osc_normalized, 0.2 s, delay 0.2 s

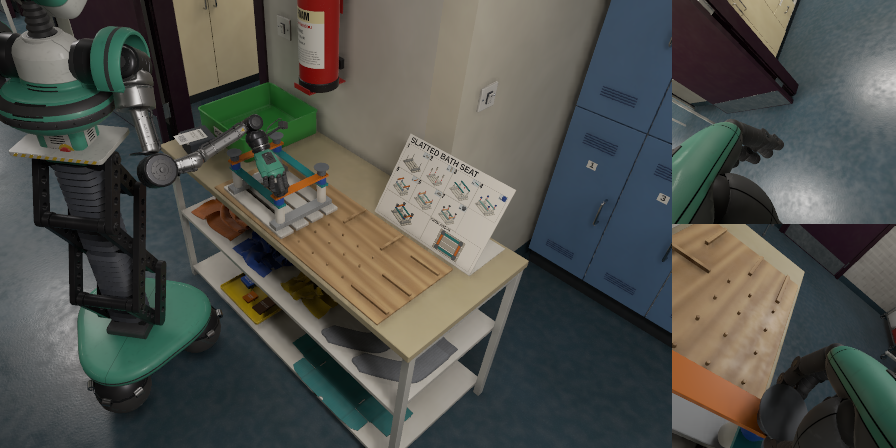R 68 -596 170, 0 -1 -100, -71 -70 1, 27, tips 13 24 124, 24 68 125, 6 65 123, -10 43 56, -22 42 51. L 329 379 331, -1 0 -100, -100 -1 1, 96, tips 15 12 123, 21 -106 124, 4 -106 125, -13 -107 122, -28 -104 102. Base. Camera -1293 -977 1220, 76 10 -65, 15 -99 2

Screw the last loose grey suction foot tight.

[0.000, 0.000, 0.000, 0.000, 0.000, 0.000, 0.38, -0.012, -0.041, 0.007, 0.004, 0.024, 0.001, 0.000, 0.016, 0.001, 0.000, 0.000, 0.000, 0.000, 0.000, 0.000, 0.000, 0.000, 0.000, 0.000, 0.000, 0.000, -1.00, 0.000, 0.000, 0.000, 0.000, 0.000, 0.000, 0.000, 0.000, 0.000, 0.000, 0.000, 0.000, 0.000, 0.000, 0.000, 0.000, 0.000, 0.000]
